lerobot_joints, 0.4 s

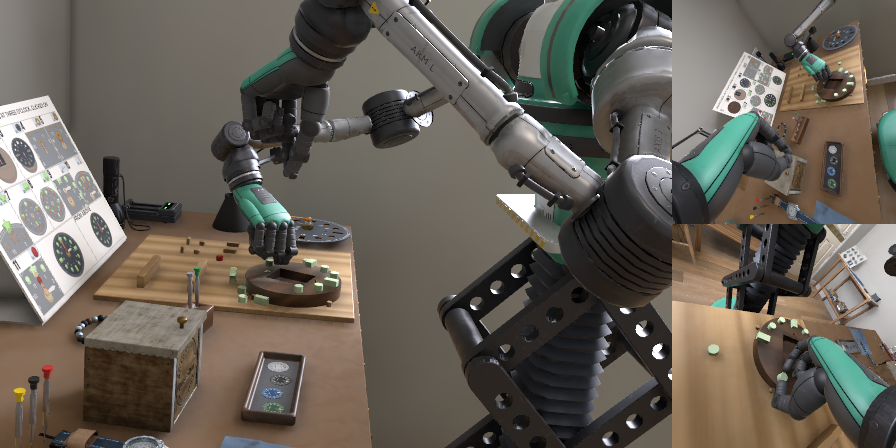R joints 53 37 -60 76 94 -94 -107, 432 -164 814, 1 1 -100, -74 67 0, 7, tips 18 31 107, 18 63 108, 6 44 74, -10 40 66, -22 39 60. L joints 26 58 -1 124 86 -89 -15, 402 234 1062, 0 0 -100, -57 82 0, 0, tips 14 -41 123, 18 -52 126, 6 -44 68, -10 -42 60, -21 -40 54. Torso joints 291. Base. Camera 386 1011 1206, -5 -97 -26, -99 3 10
{"right_j1.pos": 52.7, "right_j2.pos": 36.6, "right_j3.pos": -59.7, "right_j4.pos": 75.7, "right_j5.pos": 93.8, "right_j6.pos": -94.4, "right_j7.pos": -106.5, "right_grip.pos": 8, "right_thumb_x.pos": 17.8, "right_thumb_y.pos": 31.1, "right_thumb_z.pos": 106.5, "right_index_x.pos": 17.8, "right_index_y.pos": 63.0, "right_index_z.pos": 108.1, "right_middle_x.pos": 6.3, "right_middle_y.pos": 43.7, "right_middle_z.pos": 74.0, "right_ring_x.pos": -9.6, "right_ring_y.pos": 40.2, "right_ring_z.pos": 66.2, "right_little_x.pos": -21.6, "right_little_y.pos": 39.5, "right_little_z.pos": 59.6, "left_j1.pos": 26.0, "left_j2.pos": 57.9, "left_j3.pos": -1.5, "left_j4.pos": 124.3, "left_j5.pos": 86.5, "left_j6.pos": -89.1, "left_j7.pos": -15.5, "left_grip.pos": 0, "left_thumb_x.pos": 14.0, "left_thumb_y.pos": -40.7, "left_thumb_z.pos": 122.6, "left_index_x.pos": 17.8, "left_index_y.pos": -51.6, "left_index_z.pos": 125.7, "left_middle_x.pos": 6.3, "left_middle_y.pos": -43.7, "left_middle_z.pos": 68.3, "left_ring_x.pos": -10.1, "left_ring_y.pos": -41.7, "left_ring_z.pos": 60.3, "left_little_x.pos": -21.1, "left_little_y.pos": -40.2, "left_little_z.pos": 54.4, "t1.pos": 291.1, "forward.pos": 0.0, "left.pos": 0.0, "turn_left.pos": 0.0}

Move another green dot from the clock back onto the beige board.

{"right_j1.pos": 52.5, "right_j2.pos": 36.4, "right_j3.pos": -59.9, "right_j4.pos": 75.1, "right_j5.pos": 93.5, "right_j6.pos": -94.1, "right_j7.pos": -107.0, "right_grip.pos": 1, "right_thumb_x.pos": 17.8, "right_thumb_y.pos": 34.6, "right_thumb_z.pos": 106.6, "right_index_x.pos": 19.1, "right_index_y.pos": 55.8, "right_index_z.pos": 108.1, "right_middle_x.pos": 6.2, "right_middle_y.pos": 43.4, "right_middle_z.pos": 73.4, "right_ring_x.pos": -9.6, "right_ring_y.pos": 40.2, "right_ring_z.pos": 66.3, "right_little_x.pos": -21.5, "right_little_y.pos": 39.5, "right_little_z.pos": 59.7, "left_j1.pos": 26.0, "left_j2.pos": 57.8, "left_j3.pos": -1.5, "left_j4.pos": 124.3, "left_j5.pos": 86.5, "left_j6.pos": -89.1, "left_j7.pos": -15.5, "left_grip.pos": 0, "left_thumb_x.pos": 15.0, "left_thumb_y.pos": -43.5, "left_thumb_z.pos": 121.7, "left_index_x.pos": 18.5, "left_index_y.pos": -49.1, "left_index_z.pos": 125.5, "left_middle_x.pos": 6.3, "left_middle_y.pos": -43.7, "left_middle_z.pos": 67.5, "left_ring_x.pos": -10.2, "left_ring_y.pos": -41.7, "left_ring_z.pos": 60.2, "left_little_x.pos": -21.1, "left_little_y.pos": -40.0, "left_little_z.pos": 54.0, "t1.pos": 291.1, "forward.pos": 0.0, "left.pos": -0.1, "turn_left.pos": 0.0}
